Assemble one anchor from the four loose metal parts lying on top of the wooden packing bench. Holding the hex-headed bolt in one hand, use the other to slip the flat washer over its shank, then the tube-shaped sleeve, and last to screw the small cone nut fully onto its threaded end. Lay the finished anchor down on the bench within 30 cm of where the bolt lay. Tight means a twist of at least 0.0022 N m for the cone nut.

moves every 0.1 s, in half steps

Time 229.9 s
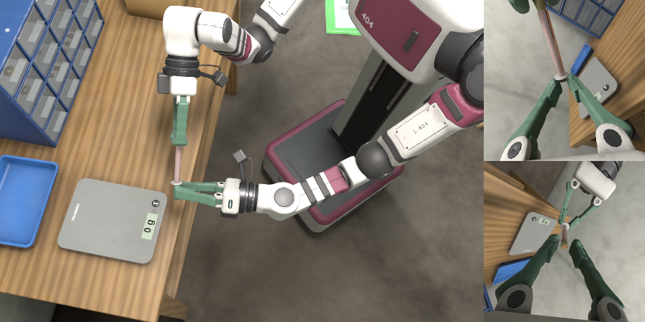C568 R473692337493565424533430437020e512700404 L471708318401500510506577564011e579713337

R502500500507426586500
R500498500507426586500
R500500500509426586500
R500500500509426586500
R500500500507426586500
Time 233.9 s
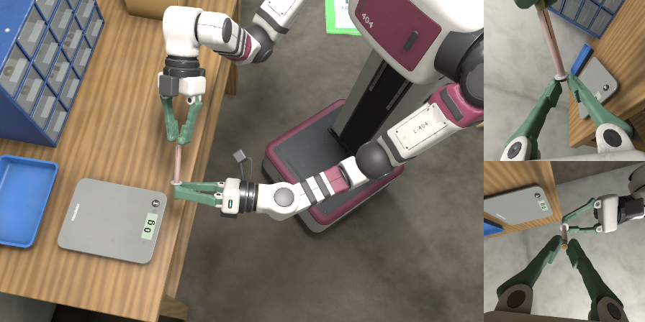C568 R473692337493565425576454453010e512700404 L471708318401500510507576564011e579713337

R500498500491576412500
R502500500491576412500
R500500502491576412500
R500500502493574412500
R500498500493574412500
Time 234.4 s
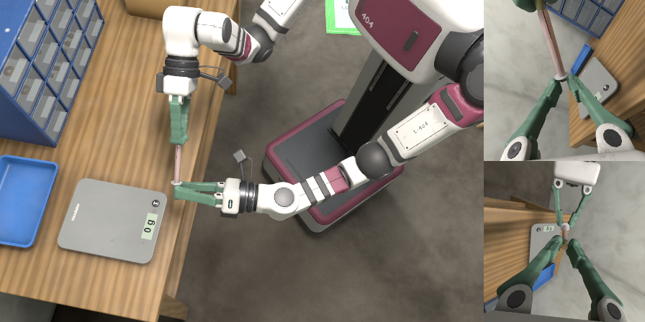C568 R473692337494565424475426438010e512700404 L471708318401500510507577564011e579713337

R500498500491576412500
R500500500491574414500
R502500502493564426500
R500500502495552440500
R500498500496532462500
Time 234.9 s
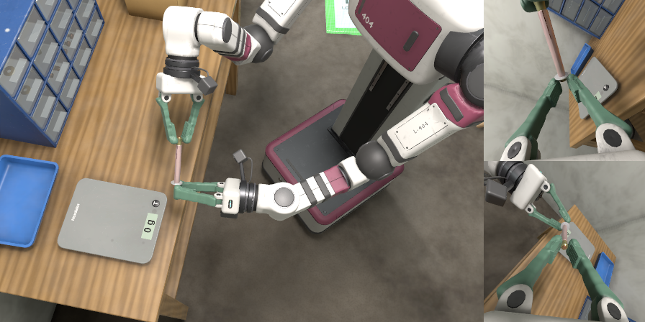C568 R473692337493565424408466479010e512700404 L471708318401500510507577564011e579713337

R500498500498514484510
hold
hold
R500500500500500500500
hold
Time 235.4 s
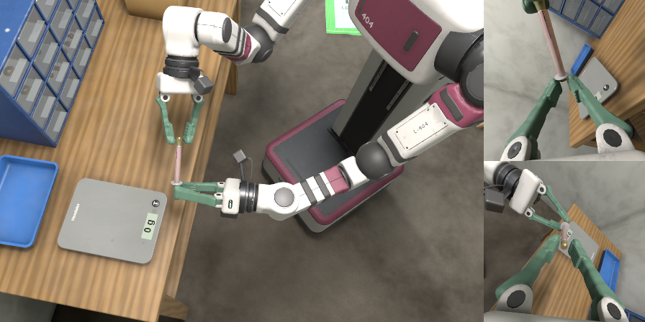C568 R473692337493565424406470482020e512700404 L471708318400500510506577564011e579713337

hold
R502498502500496506500
R502498502504468536500
R500500500507440570500
R500500500507430584500
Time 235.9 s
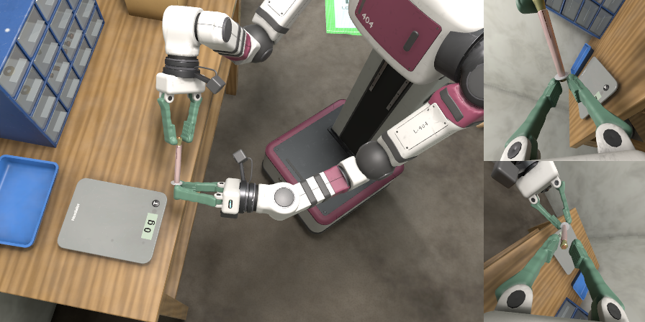C568 R473692337493565424432441456020e512700404 L471708318401500510506577564011e579713337

R500500500509428586500
R500500500509426586500
R502500500509426586500
R502500500509426586500
R500500500509426586500
